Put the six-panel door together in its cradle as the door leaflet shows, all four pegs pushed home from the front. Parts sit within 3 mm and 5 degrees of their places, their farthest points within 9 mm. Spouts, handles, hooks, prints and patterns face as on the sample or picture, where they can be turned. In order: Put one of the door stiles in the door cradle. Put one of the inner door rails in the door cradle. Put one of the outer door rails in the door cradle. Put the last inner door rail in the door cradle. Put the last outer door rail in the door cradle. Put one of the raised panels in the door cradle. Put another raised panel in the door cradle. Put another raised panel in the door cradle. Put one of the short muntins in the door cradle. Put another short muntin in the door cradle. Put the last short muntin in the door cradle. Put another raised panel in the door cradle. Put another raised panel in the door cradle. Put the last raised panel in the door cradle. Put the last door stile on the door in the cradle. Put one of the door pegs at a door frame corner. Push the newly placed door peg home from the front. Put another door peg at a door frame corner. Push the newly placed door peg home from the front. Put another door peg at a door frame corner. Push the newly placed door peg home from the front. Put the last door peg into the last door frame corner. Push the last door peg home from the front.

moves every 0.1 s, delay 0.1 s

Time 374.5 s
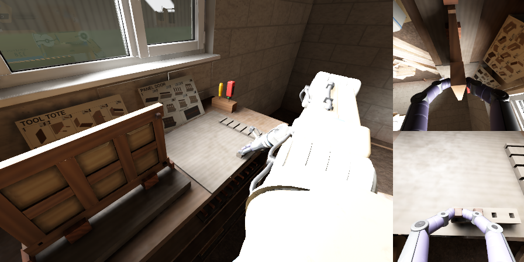C534 R571636404457574551576500565009t500487645i500512645e590537339 L394563306548571552432492573019t500518645i500482646e402519220 E450534

E634500
E614500
E583500
hold
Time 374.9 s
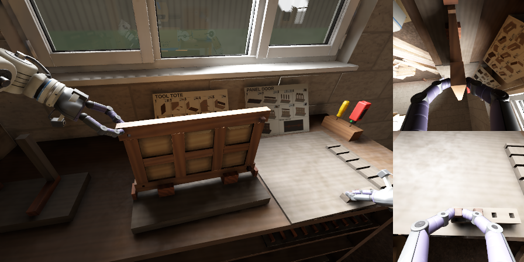C534 R654636339490574566599500515009t500487645i500512645e635537275 L452563351568571518482492598019t500518645i500482646e413519274 E482534

hold
hold
hold
hold
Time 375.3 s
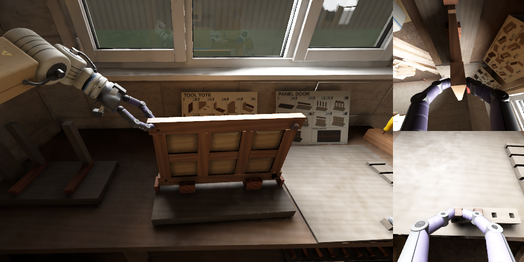C534 R665636321498574567600500504009t500487645i500512645e640537259 L467563356570571511493492599019t500518645i500482646e419519283 E488534

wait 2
R499493500
R499484500
R498472499t500527485i500460472
R495465499500501501500t500521489i500466480
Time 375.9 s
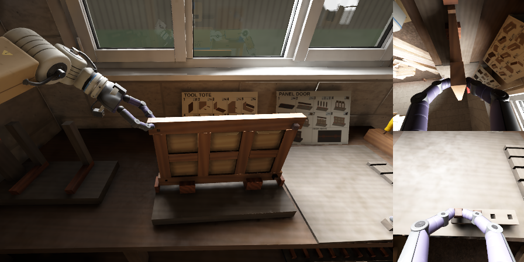C535 R665634321498575567600500504009t500487645i500512645e639534259 L466563356570571510493492599019t500518645i500482646e419519283 E488534

R482470502498505506500t500515493i500474486
R467483505496509511500t500512495i500478490
R453493509494513516500
R445499511493517519500
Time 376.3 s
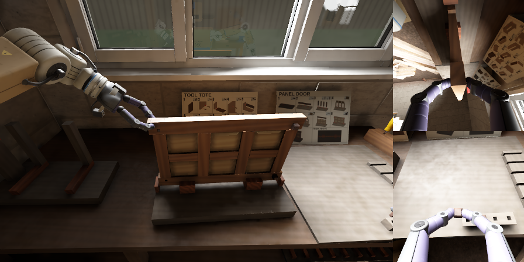C534 R657623322496576565600508496010t500486645i500512645e637521259 L466563356570571510493492599019t500518645i500482646e419519283 E488534

R440501511493518521500t500516493i500476488
R438502511493518521500t500514494i500479490
R438502511493518521500t500517492i500474486
R437502511492519522500t500514494i500479490
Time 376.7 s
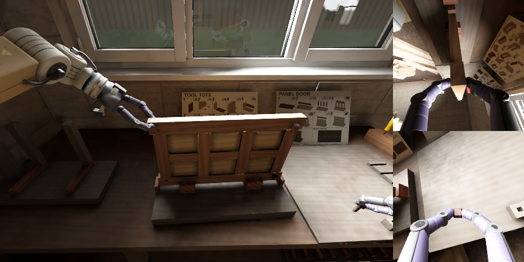C535 R632624328489580558588535468010t500485646i500512645e635517260 L466563356570571510493492599019t500518645i500482646e419519283 E488534

R439502511492519522500
R438502512493519522500
R440502511493518521500t500516493i500476488
R439502510493519521500t500514494i500479490
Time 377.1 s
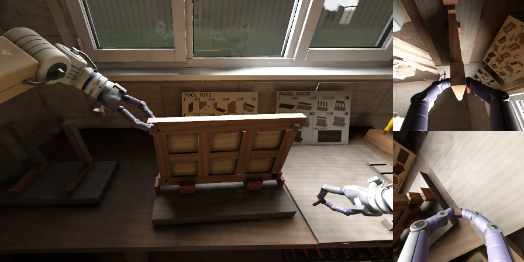C535 R608625332480582554564553444010t500485646i500512645e637526262 L467563356570571510493492599019t500518645i500482646e419519283 E488534

R437501508493520521500
R437501507494520521500
R438501505495521520500e487568513
R436501502495522520500
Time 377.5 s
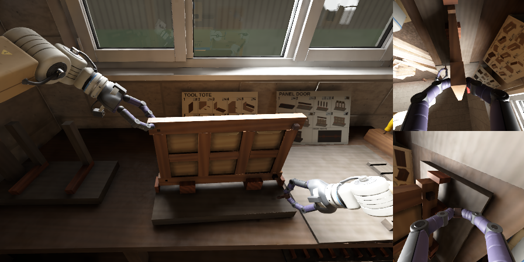C535 R577627337469579553521560423010t500485646i500512645e638550265 L467563356570571510493492599019t500518645i500482646e419519283 E488534

R434500500495523519500
R435500498496523519500
R436499497497524518500t500517492i500474486
R436499495497525517500t500514494i500479490
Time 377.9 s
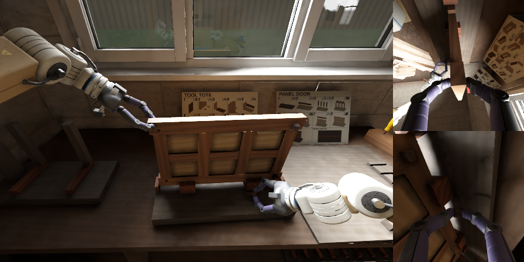C535 R550628338466573559476555420010t500485646i500512645e625577273 L467563356570571510493492599019t500518645i500482646e419519283 E488534

R437498494497524516500t500516493i500476488
R440497493497523515500t500514494i500479490
R439497491497524515500e451504536
R439498490498525515500e445488546
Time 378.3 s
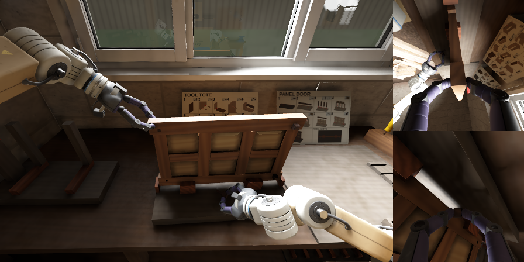C535 R523627337472568567437540433010t500485646i500512645e600596281 L467563356570571510493492599019t500518645i500482646e419519283 E488534

R439498491498527515500t500516493i500475488e429491537
R437497491498526516500t500520491i500471484
R439498490497524515500t500523488i500467480
R441498491497523515500t500526486i500464476
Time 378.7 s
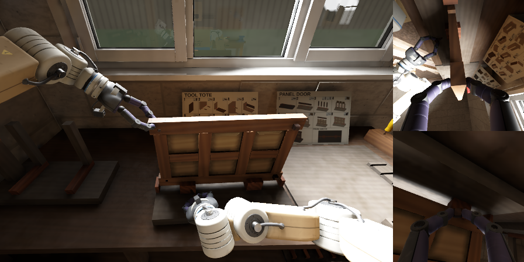C535 R496627333484565574409520463010t500485646i500512645e572593296 L467563355570571510493492599019t500518645i500482646e419519283 E488534

R451497500498520512500t500529484i500460472
R465497512498514509500t500530482i500458469
R479498518499507506500
R492499517499502503500
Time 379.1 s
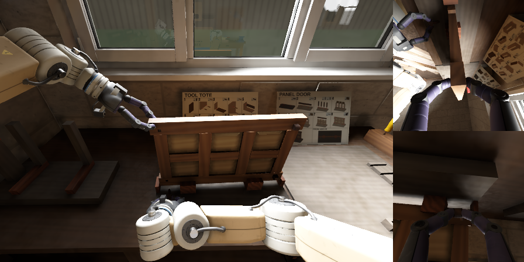C535 R476626335496566575400503492009t500486645i500511645e546589294 L467563355570571510493492599019t500518645i500482646e420519283 E488534

R499499511
Rt500526486i500462474
Rt500521490i500468481
Rt500515494i500476488
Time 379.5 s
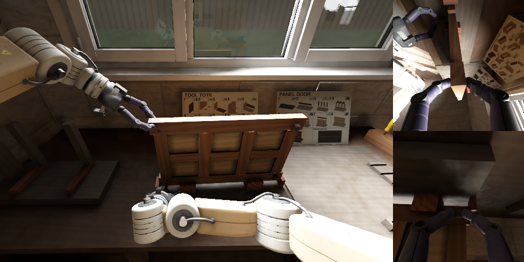C535 R473626340496566575400500494009t500486645i500511645e543587295 L467563355570571510493492599019t500518645i500482646e419519283 E488534

Rt500513495i500479490
R501499499
R502499499
R503500499
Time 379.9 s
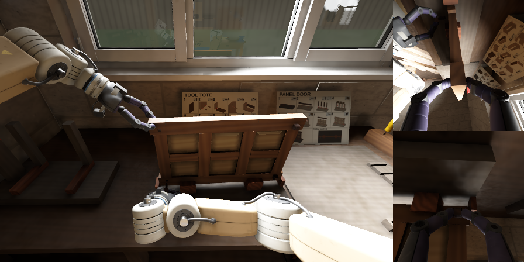C535 R473626340495566575400500494010t500485646i500511645e543587295 L467563355570571510493492599019t500518645i500482646e419519283 E488534

hold
hold
R499498500500502500500
R497497502500503499500
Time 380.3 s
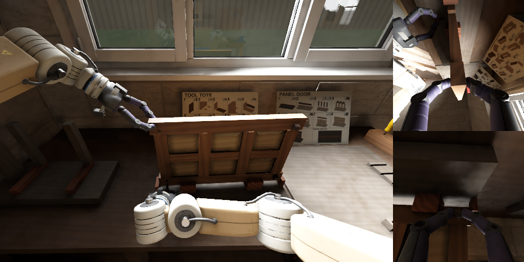C535 R474627340495566575400500494010t500485646i500511645e544588295 L467563355570571510493492599019t500518645i500482646e419519283 E488534

R496497503500503499500
R497497504500503500500
R499498505
R500498505
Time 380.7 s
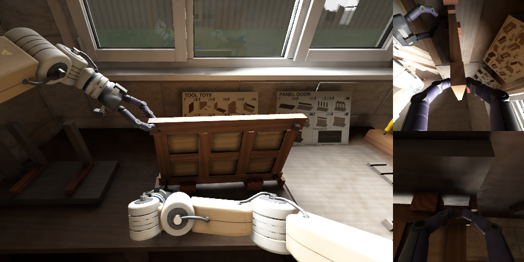C535 R472626341499567574400501498010t500485646i500511645e540586294 L467563355570571510493492599019t500518645i500482646e419519283 E488534

R500498505
R501498504
Rt500516492i500477488
R501499502t500520491i500473485
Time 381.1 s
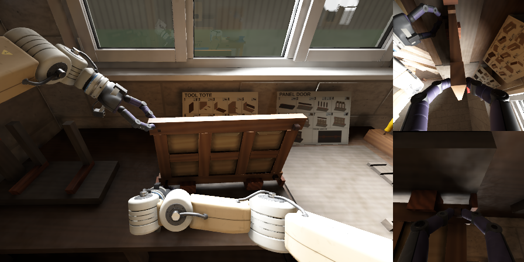C535 R472626343499567574400501499010t500485646i500511645e540585295 L467563356570571511493492599019t500518645i500482646e419519283 E488534

Rt500523489i500469482
Rt500525487i500465478
R501499502t500529483i500460472
R501499504501499500500t500531482i500459470 L500501498
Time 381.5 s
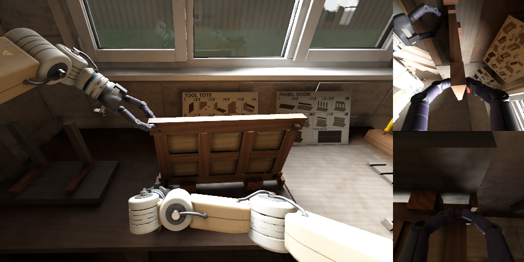C534 R472626344499567574400501499009t500485646i500511645e540585295 L467563356570571511493492599019t500518645i500482646e420519283 E488534

R501499507502498500500 L500502498
R501499510t500530483 L501503499
R501499512 L501505499
R501499510 L501505499500500500500
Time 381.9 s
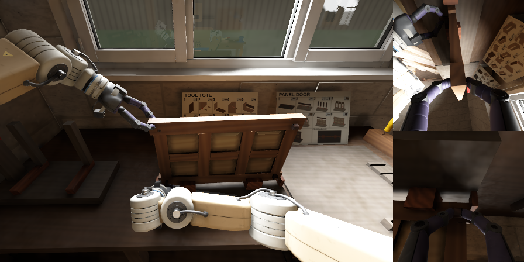C534 R472626347498566576400501497009t500486645i500511645e540585296 L467563356570570511493492599019t500518645i500482645e419519284 E488534

R501498506
L501504499t500476488
R501499506
hold
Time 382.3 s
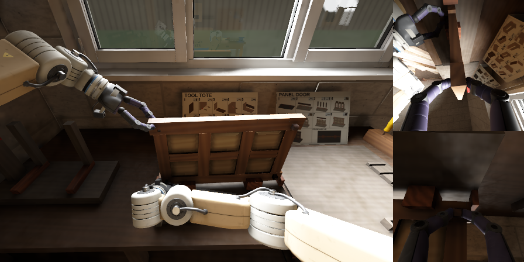C534 R472626348498566575400501497009t500486645i500511644e540584297 L467563356570570511493492599019t500518645i500482645e419519284 E488534

hold
R501499504t500523488i500467480 Lt500475488i500534483
R501499502t500508497i500487495
R500498500t500499500i500501500
R501498498t500497500i500503500
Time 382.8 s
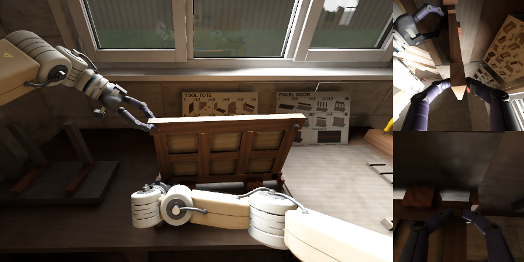C534 R472626347498566575400501497010t500484645i500511645e540584296 L467563356571570511493492599019t500518645i500482645e419520284 E488534

R502498492500499500500t500497500i500504500
R502498486
R502498483500498501500
R503498484t500499500i500503501
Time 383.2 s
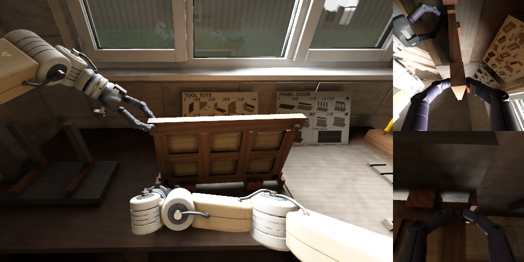C534 R472625343497566575400501496018t500481646i500515645e541585295 L467563356571570511493492599019t500518645i500482645e419519283 E488534

R502498491500499500500t500499500i500504501
Rt500499500
R501499499t500499500i500503501
hold
Rt500504501i500497501
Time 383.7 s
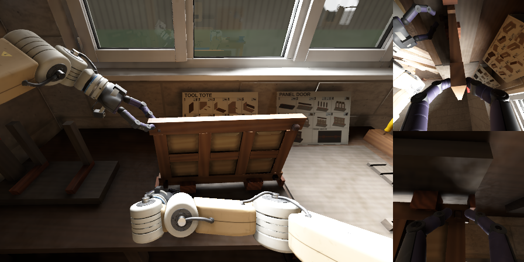C534 R472625340496566575400500494022t500480646i500519646e542587295 L467563356571570511493492599019t500518645i500482645e419519283 E488534

Ri500496500
Rt500505500i500495500
Rt500506500i500495500
Rt500506500i500495500
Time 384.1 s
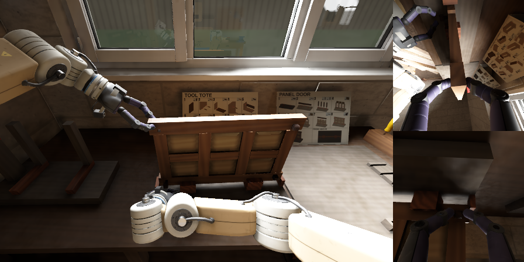C534 R473625340496566575400500494015t500484646i500516647e543587295 L467563356570570511493492599019t500518645i500482645e419519283 E488534

Rt500505500i500495500
Rt500506500i500495500
Rt500506500i500495500
Ri500495500
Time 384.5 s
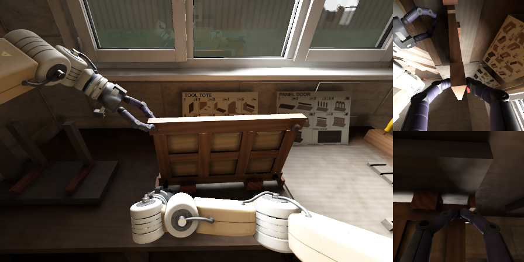C534 R472625340496566575400500494002t500492646i500510647e543587295 L467563356570570511493492599019t500518645i500482645e419519283 E488534

Rt500501500i500497500
Rt500509496i500487494
Rt500521489i500471483
Rt500524485i500467478
Rt500517491i500475486
